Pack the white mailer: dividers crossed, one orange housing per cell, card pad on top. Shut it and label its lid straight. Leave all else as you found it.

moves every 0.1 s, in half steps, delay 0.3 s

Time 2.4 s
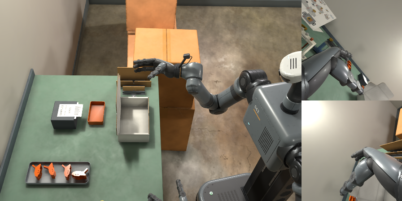C550 R500749495414492449449520583096t517487622i529606624m506607625r482607621e595827513 L521782375449496586586500551096t517513622i529394624m506393625r482393621e649814336

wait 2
Lr501511502
Lr504542495
Lr505563468
Lr504553450
Lr501526456
hold
Lr500501492
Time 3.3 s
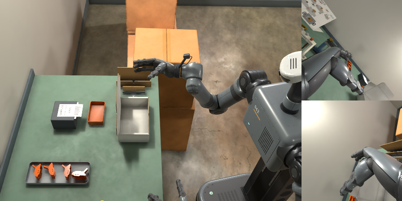C550 R500749495414492449449520583096t517487622i529606624m506607625r482607621e595827513 L521782375449496586586500551096t517513622i529394624m506393625r487448605e649814336

Lr500500495
Lr500499496
Rr501490501
Rr504458495
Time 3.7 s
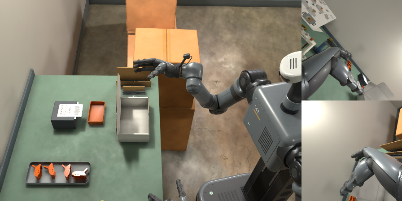C550 R500749495414492449449520583096t517487622i529606624m506607625r482607621e595827513 L521782375449496586586500551096t517513622i529394624m506393625r487461570e649814336

Rr505437468
Rr504447448
Rr501475453
hold
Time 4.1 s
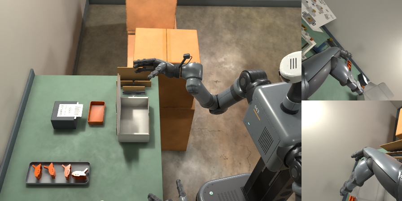C550 R500749495414492449449520583096t517487622i529606624m506607625r484580621e595827513 L521782375449496586586500551096t517513622i529394624m506393625r487460567e649814336

hold
Rr500500497
R500498500 L500498500
R500490500e500490500 L500490500e500490500
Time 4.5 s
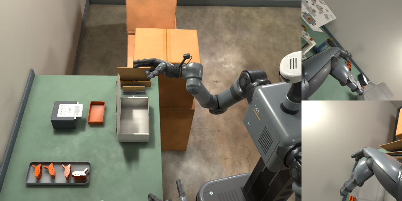C550 R500749495414492449449520583096t517487622i529606624m506607625r487540569e595827513 L521782375449496586586500551096t517513622i529394624m506393625r487460567e649814336

R500482500e502480500 L500480500e500482500
R502472500e502472500 L502472500e500474502
R502466500e502466500 L502466500e500466502
R500458500e498458500 L500458500e500458498
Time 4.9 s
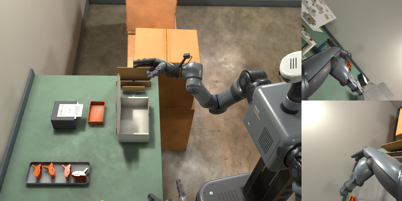C550 R500748495414492449449520583096t517487622i529606624m506607625r487540567e595825513 L521780375449496586586500551096t517513622i529394624m506393625r487460567e649812336

R500450500e492454499 L500450500e499450494
R500446500e488452499 L500448500e497448490
R500452500e494456499 L500454500e498454496
R500460500e500458500 L500458500e500460500
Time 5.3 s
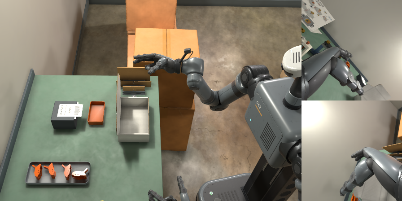C550 R500739495414492449449520583096t517487622i529606624m506607625r487540567e594816513 L521772375449496586586500551096t517513622i529394624m506393625r487460567e649803335

R500460500e502460500 L500460500e500460502
R500458500e500458500 L500458500e500458500
R500458500e500458500 L500458500e500458500
R500460500e502460500 L500460500e500460502
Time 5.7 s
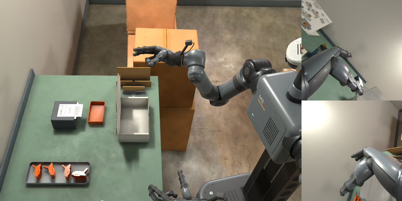C550 R500729495414492449449520583096t517487622i529606624m506607625r487540567e593806513 L521761375449496586586500551096t517513622i529394624m506393625r487460567e649793334

R500458500e500458500 L500458500e500460500
R502460500e502460500 L500460500e500460500
R502460500e504460500 L500460500e500460502
R500460500e502458500 L502460500e500460502
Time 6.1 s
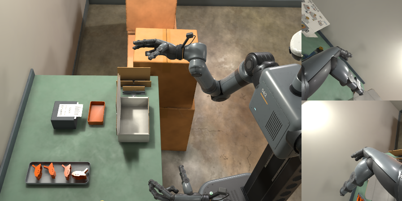C550 R500720495414492449449520583096t517487622i529606624m506607625r487540567e593797513 L521752375449496586586500551096t517513622i529394624m506393625r487460567e649784334

R500458500e498458500 L502456500e500458498
R500458500e498460500 L500460502e500460498
R500462500e502462500 L500462500e500462502
R500462502e502460500 L500462500e500462502
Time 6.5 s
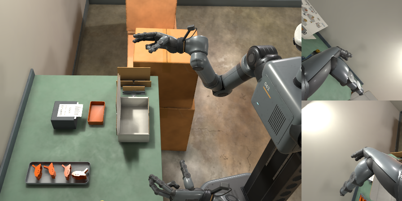C550 R500711495414492449449520583096t517487622i529606624m506607625r487540567e594788513 L521743375449496586586500551096t517513622i529394624m506393625r487460567e649775334

R500460502e500460500 L500458500e500458500
R500458500e500460500 L500460500e500458500
R500458500e500458500 L500458500e500458500
R500458500e500458500 L500458500e500458500
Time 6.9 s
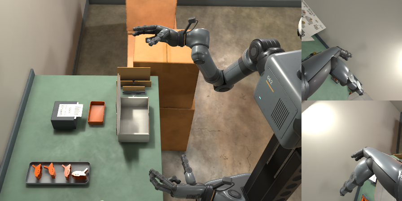C550 R500702495414492449449520583096t517487622i529606624m506607625r487540567e594779513 L521734375449496586586500551096t517513622i529394624m506393625r487460567e649766334

R502460500e502460500 L500460500e500460502
R502460500e502460500 L500462500e500462502
R500458500e500460500 L500458500e500460500
R500460500e502460500 L502460500e502460502
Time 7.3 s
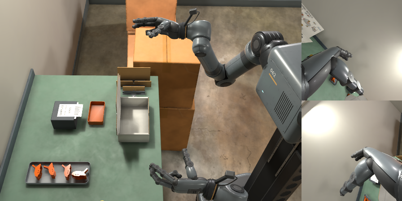C550 R500693495414492449449520583096t517487622i529606624m506607625r487540567e594770514 L521725375449496586586500551096t517513622i529394624m506393625r487460567e649757334

R500468500e510464499 L502468500e503466508
R500478500e514470500 L500476500e503474510
R500486500e508482501 L500486500e500484504
hold
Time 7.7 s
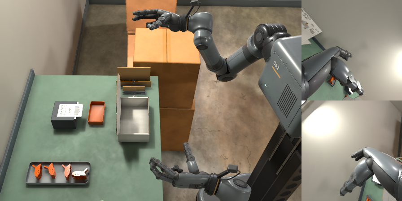C550 R500684495414492449449520583096t517487622i529606624m506607625r487540567e594762513 L521717375449496586586500551096t517513622i529394624m506393625r487460567e649749335

hold
hold
hold
hold
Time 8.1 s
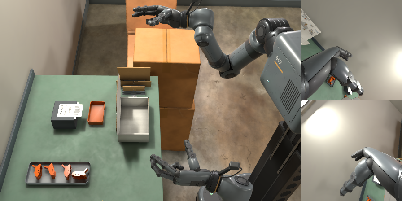C550 R500682495414492449449520583096t517487622i529606624m506607625r487540567e596759514 L521715375449496586586500551096t517513622i529394624m506393625r487460567e649747336

B500500499
B502500493
B505500482
R498500502 L496500502 B508500468
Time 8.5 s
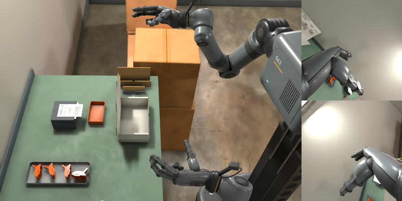C550 R500682495414492449449520583096t517487622i529606624m506607625r487540567e596759514 L521714375449496586586500551096t517513622i529394624m506393625r487460567e649747336

L494500503 B511500455
R497502506 L495500505 B514499445
B516499438
B518499432
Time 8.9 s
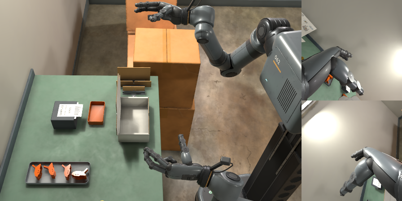C550 R502682507410492456456520587096t517487622i529606624m506607625r487540567e598759517 L513714385456496590590500544096t517513622i529394624m506393625r487460567e637747336

L500498502 B519499427
B519498423
R500500502 L500500502 B520498422
R502500504 B520498425
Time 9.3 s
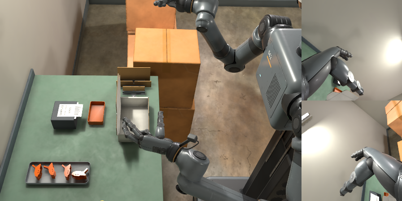C550 R510682535403492475474520594096t517487622i529606624m506607625r487540567e607759525 L496714413475496597597500525096t517513622i529394624m506393625r487460567e608747339

B519498429
B517499433
B515499441
R502498496 L502498496 B513499450
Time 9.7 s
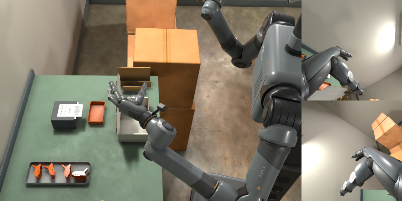C550 R526682564400493498497520598096t517487622i529606624m506607625r487540567e618759532 L485714450498496600600500502096t517513622i529394623m506393625r487460567e576747351

B511499459
B508499471
R498498498 L500500496 B504499484
R498498496
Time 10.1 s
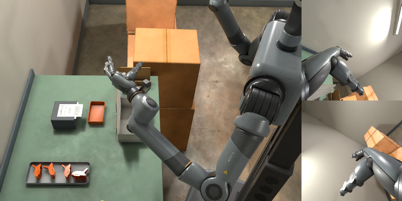C550 R541682582401492514512520597096t517487622i529606623m506607625r487540567e627760535 L482714475514496599599500486096t517513622i529394623m506393625r487460567e556747363

L503498492
hold
hold
hold
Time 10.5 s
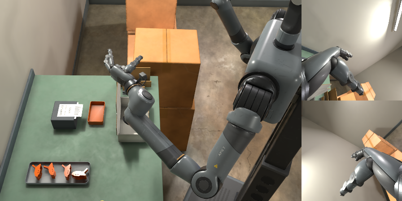C550 R543682584402492517515520597096t517487622i529606623m506607625r487540567e628759536 L482714479517496598599500483096t517513622i529394624m506393625r487460567e554747366

R489528505503500494500t500501500i500499500m500499500 L499506506503500490500t500499500i500501500m500501500 B500500500
R481556506503498490500t500506502i499494501m500493500 L501512506506500481500t500494502i499506501m500507500
R475578505506498487500t500512502i499489501m500488500e541512475 L501516506509500473500t500488502i499511501m500512500
R469592506508498483500t500514502i499486501m500488500e545510475 L501518510512500469500t500486502i499514501m500512500
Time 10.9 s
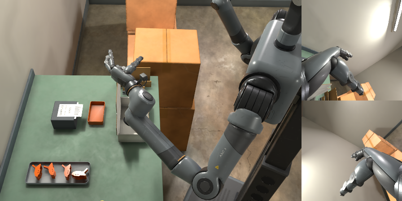C550 R543684584402494517515519597096t517487622i529606624m506607625r487540567e629760535 L482715479517495598599498483096t517513622i529394624m506393625r487460567e554747365

R467600508508498481500t500511500i499488500m500488500e539508476 L500520514512498465500t500489500i499512500m500512500
R465602510507498479500t500509499i499488500m500488500e530506481 L498524516512498465500t500491499i499512500m500512500
R463602510507498479500t500509499i499489500m500488500e521502488 L496524514512500465500t500491499i499511500m500512500
R463600510509496477500t500512500i499488500m500488500e515502494 L496524514512500465500t500488500i499512500m500512500
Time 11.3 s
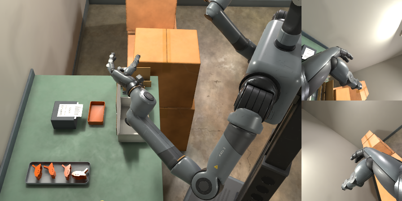C550 R536704586401505515516512598074t517501624i528591625m506593625r487540567e638762529 L482718481514484598596477482074t517499624i528409625m506407625r487460567e552744364

R465598510509496477500t500512500i499488500m500488500e508500499 L496524514512498465500t500488500i499512500m500512500
R464598512509498475500t500511500i499488500m500488500e502498504 L496524516512498465500t500489500i499512500m500512500
R462596512511498473500t500510500i499488500m500488500e493496509 L496524518512500465500t500490500i499512500m500512500
R460596512511496471500t500509500i499494500m500488500e486496515 L496526518512500465500t500491500i499506500m500512500
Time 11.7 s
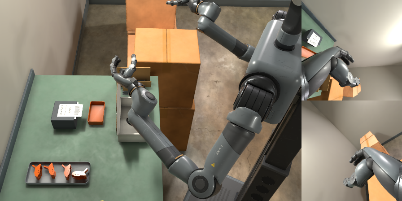C550 R528726588403521514515504599047t517514624i526576625m506578625r487540567e641763528 L481723484507471596586454479047t517486624i526424625m506422625r487460567e549742363

R460594514510496467500t500509500i499494500m500495500e480494520 L494528515512498465500t500491500i499506500m500505500
R460590514510496465500t500503500i500498500m500499500e473492525 L494526515512498465500t500497500i500502500m500501500
R464582514510498465500t500507498i499493498m500496498r500500499e469490527 L496526516510498465500t500493498i499507498m500504498r500500498
R466574514508498463500t500501500i500498500m500497500r500501500 L496526516510496465500t500499500i500502500m500502500r500500499
